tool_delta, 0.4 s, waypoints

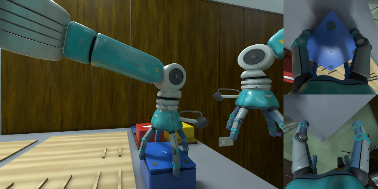R 323 114 312, -1 100 0, 98 1 20, 126, tips 0 -73 123, 72 0 123, 0 72 124, -73 0 123. L 65 168 309, -4 100 4, 19 5 -98, 119, tips 0 66 124, 63 0 125, 0 -66 124, -64 0 124. Base. Head 0 0. Camera 245, 0 0 100, 100 0 0

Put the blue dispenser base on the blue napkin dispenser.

R500500500t500501500i500500500m500500500r500500500 L500500494496504500505t500503500i503500500m500498501r497500501 B500500500
